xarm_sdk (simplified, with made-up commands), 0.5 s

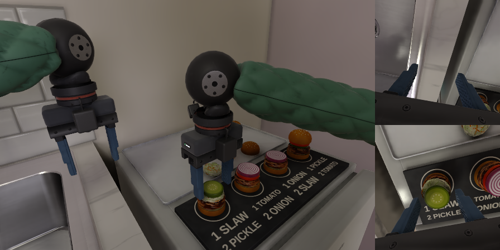R 585 21 76, 0 0 -100, 18 -98 0, 63. L 696 228 135, 0 0 -100, 18 -98 0, 69. Base. Camera 304 190 337, 85 -37 -37, -41 -91 -5
right.set_servo_cartesian([585.0, 20.9, 75.8, -179.9, 0.1, 10.3])
right.set_gripper_position(488)
left.set_servo_cartesian([696.2, 228.4, 134.5, 179.8, 0.3, 10.2])
left.set_gripper_position(535)
base.move(0.0, 0.0, 0.0)

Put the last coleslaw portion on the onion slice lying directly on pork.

right.set_servo_cartesian([655.9, -21.8, 89.0, -179.9, 0.1, 10.2])
left.set_servo_cartesian([708.5, 164.0, 141.0, 179.8, 0.3, 10.2])
